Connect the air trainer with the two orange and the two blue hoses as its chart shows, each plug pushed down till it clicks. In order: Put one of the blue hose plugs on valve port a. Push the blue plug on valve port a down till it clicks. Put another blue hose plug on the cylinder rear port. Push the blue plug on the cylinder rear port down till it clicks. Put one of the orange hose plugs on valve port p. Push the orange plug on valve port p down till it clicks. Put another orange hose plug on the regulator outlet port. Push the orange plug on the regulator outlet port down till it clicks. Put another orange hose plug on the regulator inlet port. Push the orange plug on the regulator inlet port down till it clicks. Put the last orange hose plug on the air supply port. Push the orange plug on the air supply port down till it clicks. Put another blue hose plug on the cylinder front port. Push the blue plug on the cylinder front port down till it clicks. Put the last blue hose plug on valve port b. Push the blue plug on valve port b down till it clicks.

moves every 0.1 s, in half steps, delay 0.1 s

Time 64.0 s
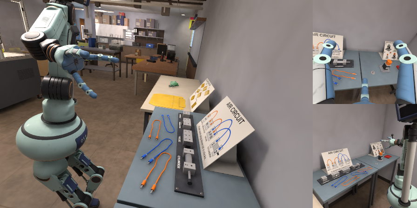C524 R460534362592519466462531413142t500418647i571541647m429541647e383489462

hold
B502502500
B508508500
B515517500
B521524500
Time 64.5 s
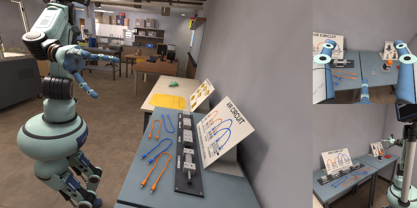C524 R462534365592519466462531413142t500418647i571541647m429541647e386489465

B526529500
B528531500
B527530500
B524527500
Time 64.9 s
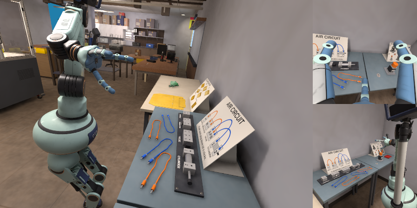C524 R472534377592519466462530413142t500418647i571541647m429541647e395489475

B519521500
B513514500
hold
hold
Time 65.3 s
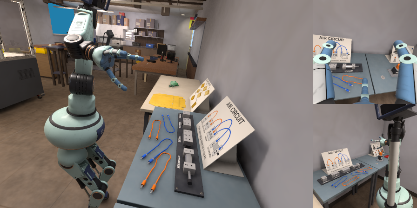C524 R480534386592519466462530413142t500418647i571541647m429541647e403489485

hold
hold
hold
hold
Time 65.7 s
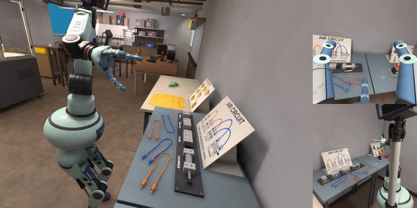C524 R479534385592519466462531413142t500418647i571541647m429541647e403489485

hold
hold
R500500500506490510500t500512500i490494500m510494500
R499500502509482516500
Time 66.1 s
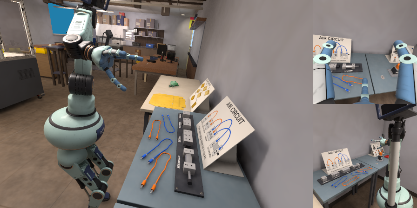C524 R479534386593522469464531412141t500421647i568539647m432539647e404489484

R498500499507486513500t500510499i491495499m509495499
Rt500507499i491495499m509495499
Rt500506500i490495500m510495500
Rt500505500i490494500m510494500
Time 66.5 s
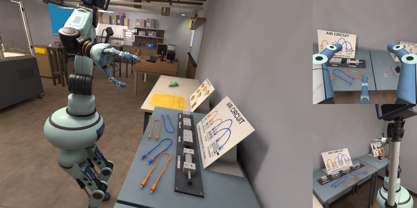C524 R479534386593528476467531411112t500435646i555532647m445532647e406488482

Rt500506500i489494500m511494500
Rt500507500i490494500m510494500
Rt500508500i490494500m510494500
Rt500509500i490494500m510494500
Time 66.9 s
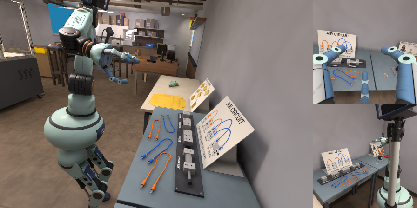C524 R479534386593528476467531411087t500443647i542524647m458524647e406488482

Rt500509500i490494500m510494500
Rt500509500i490494500m510494500
Rt500511500i490494500m510494500
Rt500512500i489494500m511494500
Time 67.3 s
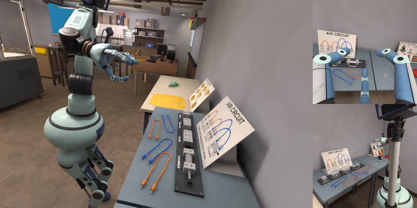C524 R479534386593528476467532411061t500455647i530517647m470517647e406488482

Rt500512500i490494500m510494500
Rt500512500i495497500m505497500
Rt500512500i496498500m504498500
Rt500504500i496498499m504498499
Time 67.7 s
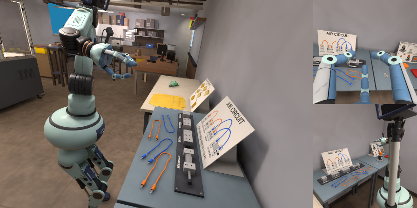C524 R479534386593528476467531411037t500471647i522513647m478513647e406488482

Rt500510496i483490493m517490493
Rt500503499i497498499m503498499
R506502506502498501500t500513495i487492493m513492493
R519506524505492503500t500498502i507504503m493504503
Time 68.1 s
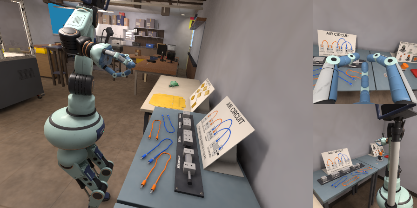C524 R480535386593528476468532411016t500479644i512507643m488507643e405488482

R530510541508484502500t500498502i508505503m492505503
R539514559510478503500
R545520573512474507500t500499501i505503502m495503502
R546520583512470507500
